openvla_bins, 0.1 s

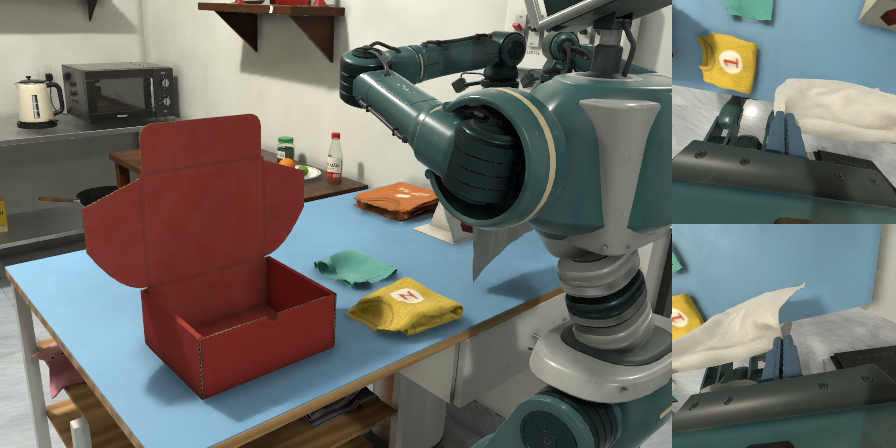R 461 -168 1339, 0 95 30, 77 -19 61, 2. L 302 -128 1215, -4 94 34, 80 -18 58, 2. Base. Camera 570, 3 -94 -33

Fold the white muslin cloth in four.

128 127 128 128 128 128 11 128 127 128 128 128 128 9 128 128 128
